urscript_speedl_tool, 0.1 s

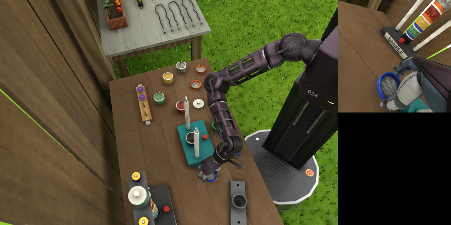R 66 1035 347, 0 100 -1, -89 -1 -45, 52, tips 12 5 104, 20 69 105, 5 69 105, -8 33 49, -18 33 45. Base. Camera 1099, -9 83 55, 99 10 0

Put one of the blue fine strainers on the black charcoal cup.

speedl(in_tool([-0.145, -0.167, -0.060, -0.05, -0.05, -0.07]), a=5)
rq_move(136)
set_thumb([0.000, 0.000, 0.000])
set_index([0.000, 0.000, 0.000])
set_middle([0.000, 0.000, 0.000])
set_ring([0.000, 0.000, 0.000])
set_little([0.000, 0.000, 0.000])
set_base([0.000, 0.000, 0.00])
